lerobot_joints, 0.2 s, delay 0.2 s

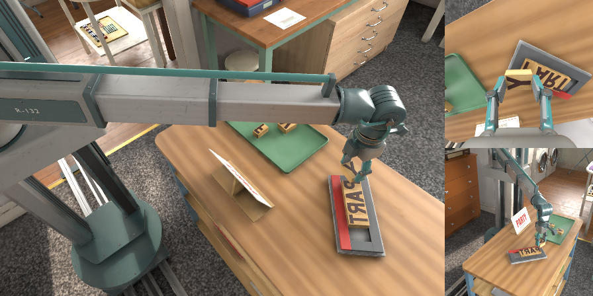R joints -52 83 210 223 0 -83 -21, 600 695 89, 0 0 -100, 95 -30 0, 49. Torso joints 697. Camera 764 205 761, -53 31 -79, 60 80 -9
{"j1.pos": -51.7, "j2.pos": 82.9, "j3.pos": 210.0, "j4.pos": 223.4, "j5.pos": 0.0, "j6.pos": -82.9, "j7.pos": -21.0, "grip.pos": 51, "t1.pos": 697.3}

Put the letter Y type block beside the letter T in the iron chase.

{"j1.pos": -45.1, "j2.pos": 82.9, "j3.pos": 211.1, "j4.pos": 224.1, "j5.pos": 0.2, "j6.pos": -83.1, "j7.pos": -68.1, "grip.pos": 39, "t1.pos": 697.3}
